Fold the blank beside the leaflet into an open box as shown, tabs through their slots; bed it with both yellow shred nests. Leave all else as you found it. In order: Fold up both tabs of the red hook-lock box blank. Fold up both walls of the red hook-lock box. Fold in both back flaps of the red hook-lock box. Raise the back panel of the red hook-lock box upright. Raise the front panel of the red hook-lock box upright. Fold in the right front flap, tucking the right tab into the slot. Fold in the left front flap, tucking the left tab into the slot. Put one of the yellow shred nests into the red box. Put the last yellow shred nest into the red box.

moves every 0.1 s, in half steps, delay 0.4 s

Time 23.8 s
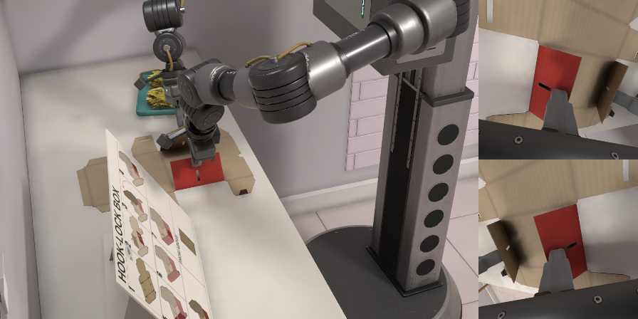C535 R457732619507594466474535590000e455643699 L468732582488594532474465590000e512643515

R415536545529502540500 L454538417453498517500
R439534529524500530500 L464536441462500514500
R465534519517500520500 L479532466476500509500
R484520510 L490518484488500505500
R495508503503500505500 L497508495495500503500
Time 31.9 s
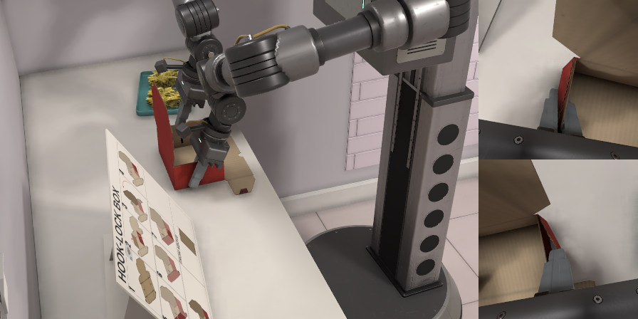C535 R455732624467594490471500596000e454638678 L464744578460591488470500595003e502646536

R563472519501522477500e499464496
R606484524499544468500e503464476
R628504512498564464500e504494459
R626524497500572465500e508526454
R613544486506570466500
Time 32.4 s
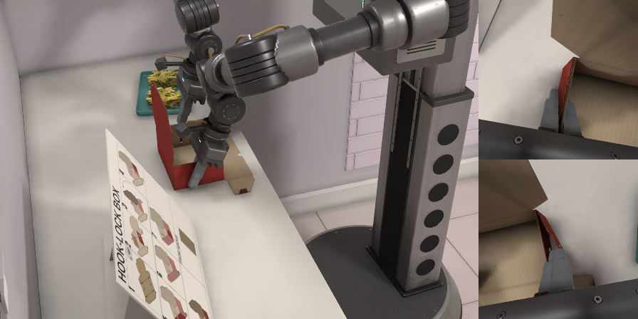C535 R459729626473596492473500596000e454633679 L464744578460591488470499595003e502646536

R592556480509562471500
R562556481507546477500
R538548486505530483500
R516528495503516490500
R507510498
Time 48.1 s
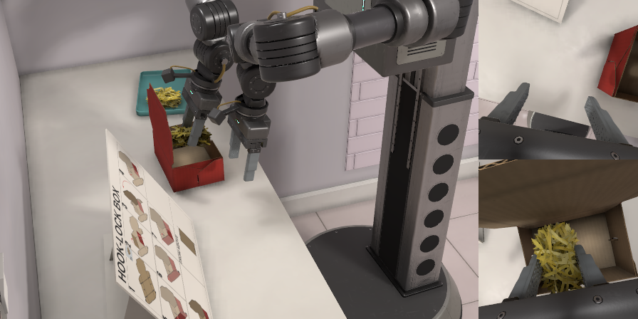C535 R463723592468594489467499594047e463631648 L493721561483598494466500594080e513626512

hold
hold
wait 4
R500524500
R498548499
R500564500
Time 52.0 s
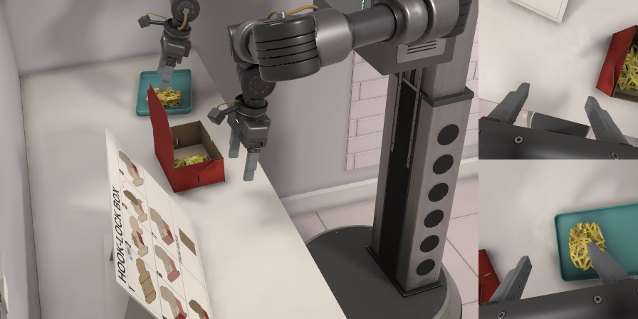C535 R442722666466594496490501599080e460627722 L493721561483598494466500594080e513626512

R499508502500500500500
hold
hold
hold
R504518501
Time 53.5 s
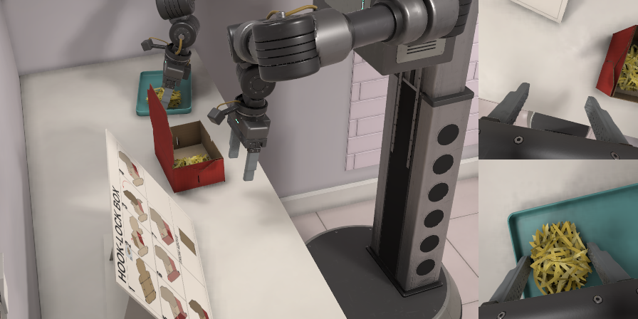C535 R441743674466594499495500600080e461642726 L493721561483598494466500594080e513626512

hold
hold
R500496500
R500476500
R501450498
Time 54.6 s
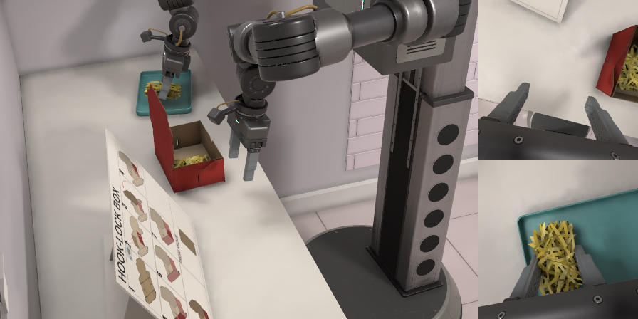C535 R441731672466594498494500600048e461632726 L493721561483598494466500594080e513626512

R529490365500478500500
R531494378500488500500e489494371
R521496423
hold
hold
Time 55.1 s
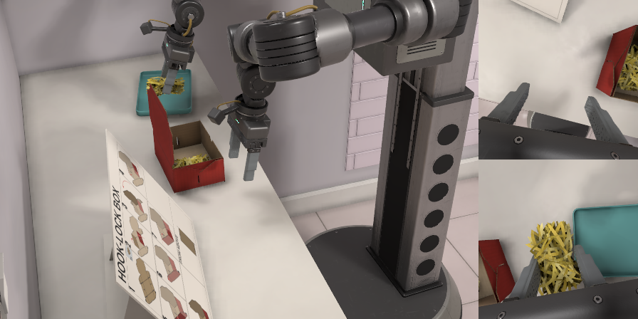C535 R447720645467594492475500597046e454626699 L493721561483598494466500594080e513626512

R500500506
hold
hold
R509498478500504500500
R515498457500510500500
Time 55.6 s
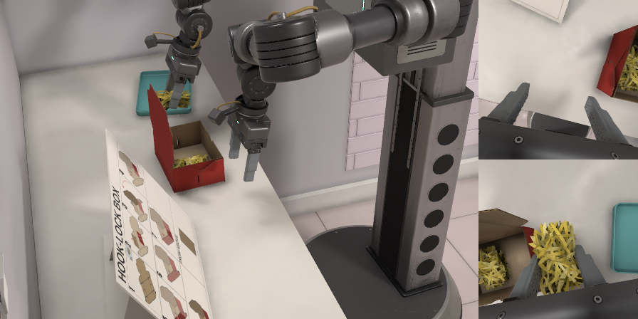C535 R450719632467594491472500596046e454625688 L493721561483598494466500594080e513626512

R522500434500514500500e510486405
R528502416500518500500e519478382
R531516407500520500500e528496375
R531534413500518500500e528530389
R521552444500512500500e520544429
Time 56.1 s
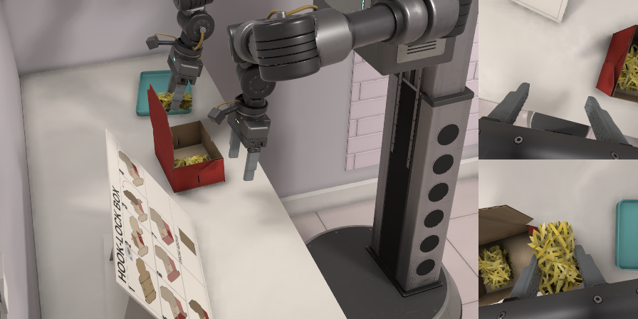C535 R452719626467594492476500597046e455624678 L493721562483598494466500594080e513626512

R507558477e509548463
R501568498
R500566500
R501560502e501556502
R502548501e501546504
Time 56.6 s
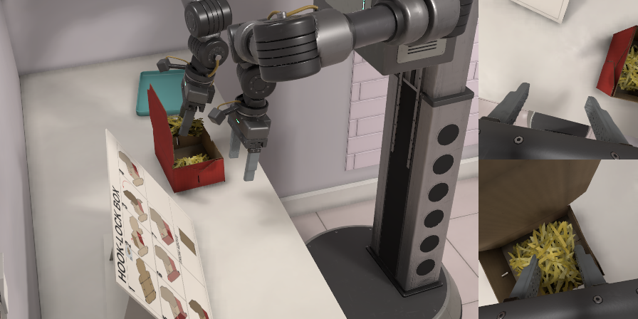C535 R459727607466594497490500600046e460630655 L493721561483598494466500594080e513626512

R500530500e501528502
R499518502499500502520e502518501
R500508500
R502504501500500500500
hold
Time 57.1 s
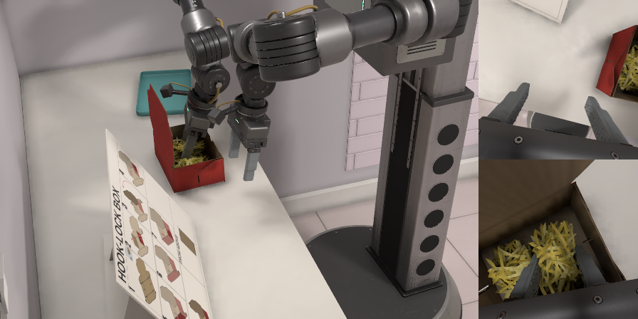C535 R459742607466594497490500600046e461642654 L493721561483598494466500594080e513626512

R500500500
hold
R500496500
R500478500
R500452500
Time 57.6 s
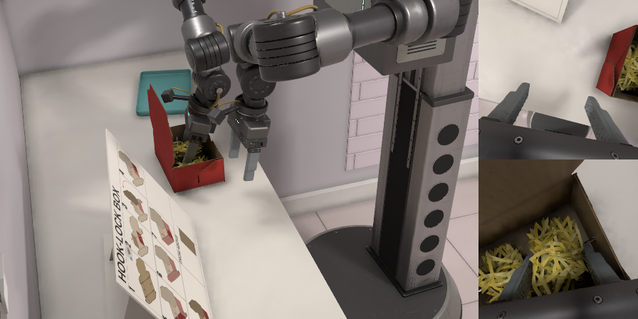C535 R459744607466594497490500600066e461643654 L493721561483598494466500594080e513626512

R500424500
R498404506501498498503e495414511
R499402531501494496500e488408538
R495410563502488492508e484414574
R494438594504482489500
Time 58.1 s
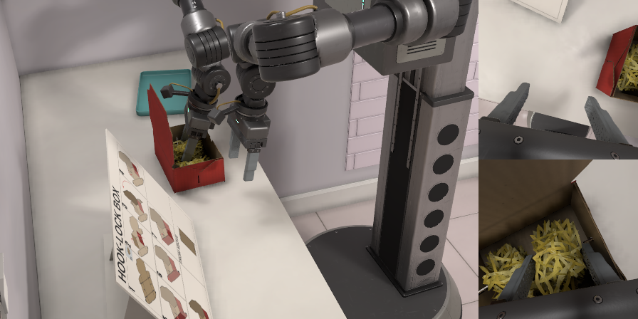C535 R459737607466594497490500600066e460637655 L493721561483598494466500594080e513626512

R493466613504478487504
R491482610504478487500
R494488596504480489500
R497490572503486490500
R499492550502490494500
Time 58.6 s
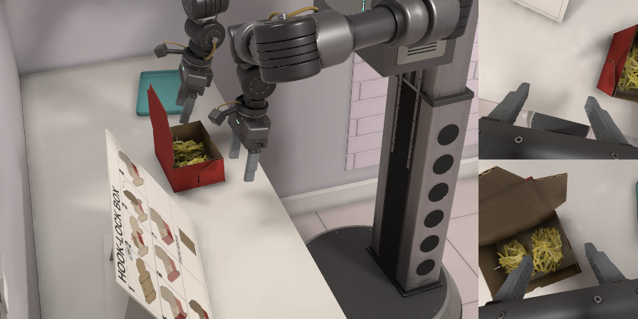C535 R458716621472596495480499598078e456619676 L493721561483598494466500594080e513626512

R498496527
R499500510501498498503
hold
hold
hold
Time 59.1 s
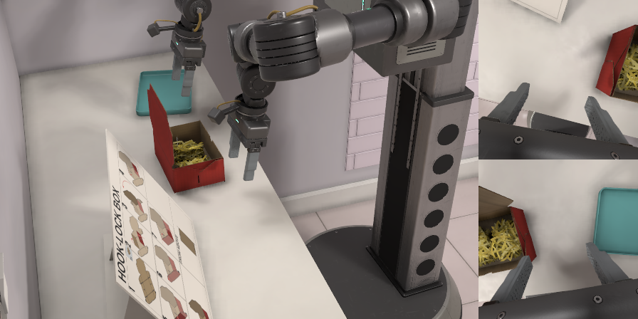C535 R457713641480598493467500594078e455618698 L493721561483598494466500594080e513626512

hold
hold
hold
hold
hold
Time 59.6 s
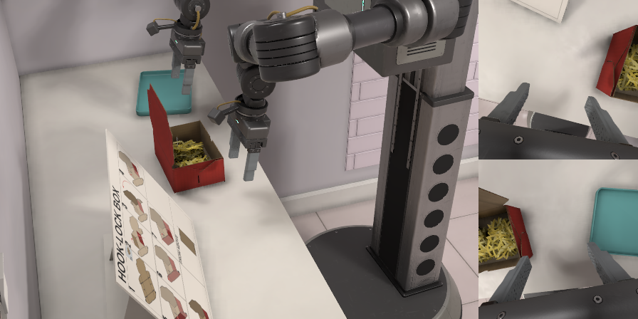C535 R457713642480598493466500594081e455618698 L493721561483598494466500594080e513626512

hold
hold
hold
hold
hold
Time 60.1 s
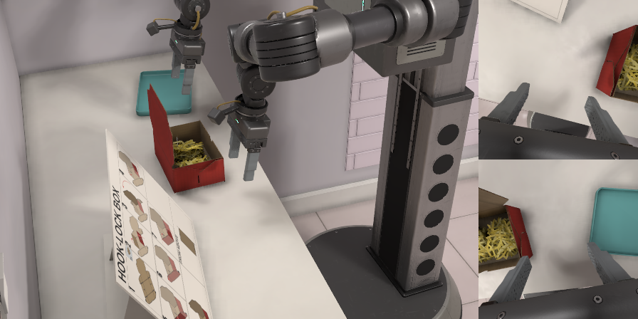C535 R457713642480598493466500594081e455618698 L493721561483598494466500594080e513626512

done
